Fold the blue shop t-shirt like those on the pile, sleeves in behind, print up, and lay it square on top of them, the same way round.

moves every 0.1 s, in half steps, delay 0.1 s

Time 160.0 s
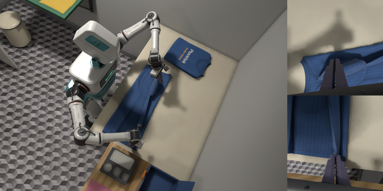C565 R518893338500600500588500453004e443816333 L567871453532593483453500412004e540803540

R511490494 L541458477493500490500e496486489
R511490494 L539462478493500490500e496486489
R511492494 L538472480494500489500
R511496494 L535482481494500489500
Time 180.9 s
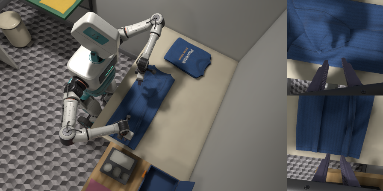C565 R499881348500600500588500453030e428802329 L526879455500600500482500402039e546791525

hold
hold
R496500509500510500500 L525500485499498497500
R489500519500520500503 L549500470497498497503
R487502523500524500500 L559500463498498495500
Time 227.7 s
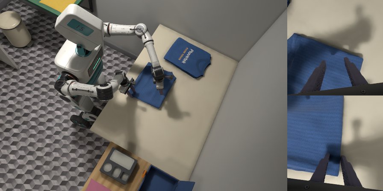C565 R515901437538592491453511412035e472789389 L566880438525597496497496400055e521802509

L486516463504522491500
L486518463506522492497
L484518462506522492500
L485520465505522494496
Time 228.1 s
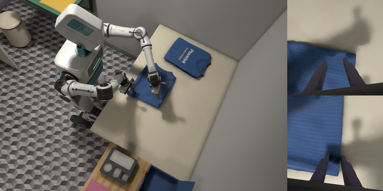C565 R515901437538592491453511412035e472789389 L563884430531595495480501402048e519803503

L485522465503524493500
L487522466503524493496
L486522467506522492500
L485524466506522492496
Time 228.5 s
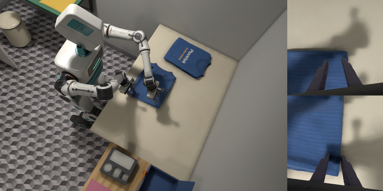C565 R515901437538592491453511412035e472789389 L559888422535594493464506407040e518805497

L485526466503522493500
L489520475503518495500
L495508487
hold
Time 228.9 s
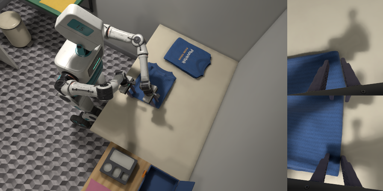C565 R515901437538592491453511412035e472789389 L557892417538592491453510412036e517808493

hold
hold
L502510501
L502520501
L500524500
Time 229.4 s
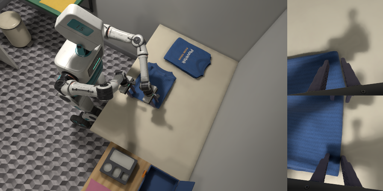C565 R515901437538592491454511412035e472789389 L557894417537592491453510412036e517809493

L500522500
L502520501
L502520501
L500514500
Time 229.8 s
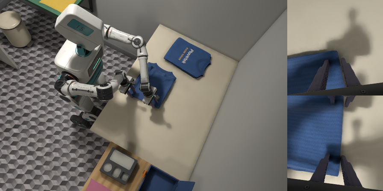C565 R515901437538592491454511412035e472789389 L557899417537592491453510412036e518811493

hold
L500500500
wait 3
L500504500
hold
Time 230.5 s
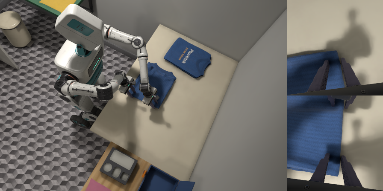C565 R515901437538592491454511412035e472789389 L557899417538592491453510412036e518811493

L500504500
L500504500
L500506500
hold
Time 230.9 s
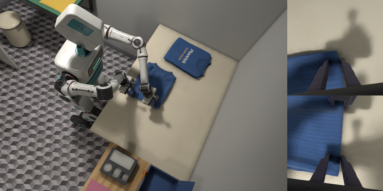C565 R515901437538592491453511412035e472789389 L557900417538592491453510412036e518812492

L502504501
L502504501
L500506500
hold
hold
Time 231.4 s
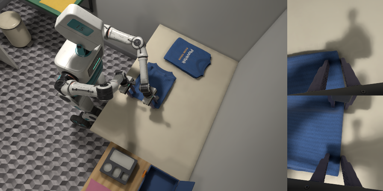C565 R515901437538592491453511412035e472789389 L557901417538592491453510412036e518812492

L502506501
hold
hold
hold
L500506500
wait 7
L502508501
hold
L500506500
R501504498500502500496 L500506500500500500496
hold
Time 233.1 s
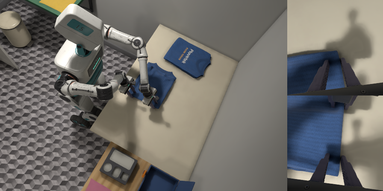C565 R515901437538592491453511412035e472789389 L557901417538592491453511412036e517812492

R500506500499500502500
hold
hold
L500506500499500502497
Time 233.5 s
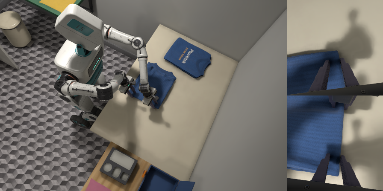C565 R515901438538592491453511412031e472789390 L557901417538592491453511412032e517812492

hold
R499504497 L500508500
R499504497499500502495 L500508500499500502497
hold
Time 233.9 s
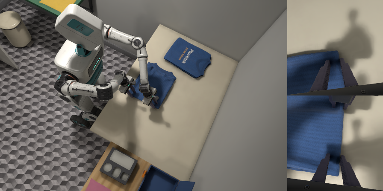C565 R515901437538592491453511412031e472789389 L557901417538592491453511412028e518812492

hold
hold
R501506498
hold
R499506497500500500494 L498508499499500502494
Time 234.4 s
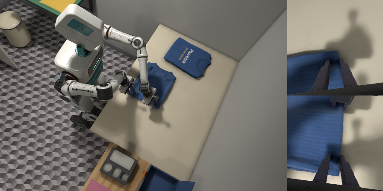C565 R515901438538592491453511412027e472789389 L557901417538592491453511412028e518812492

hold
hold
hold
hold
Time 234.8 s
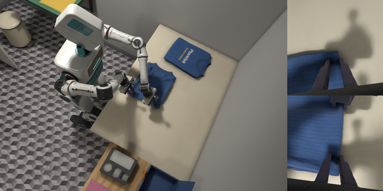C565 R515901438538592492454511412022e472789389 L557901417538592491453511412023e518812492

hold
R500506500499500502494 L498508499499500502494
hold
L500508500
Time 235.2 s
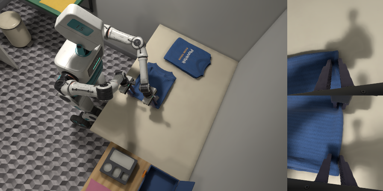C565 R515901438538592492454511412022e472789389 L557901417538592491453510412019e518812492

hold
hold
R499508497 L500508500502500501496
R499508497499502502495 L500508500502500501504
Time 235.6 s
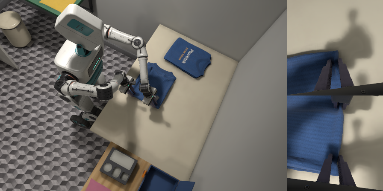C565 R515901438538592492454511412018e472789389 L557901417538592491453510412017e518812492

R499506497
R499506497
hold
R499506497499500502494 L499508502499500502490
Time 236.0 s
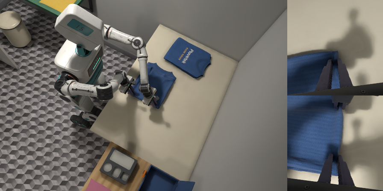C565 R515900438538592491453511412015e472789390 L557901417538592491453511412016e517812492

hold
L503508503500500500495
L503508503500500500495
R501506498499500502497 L501510503502500501497
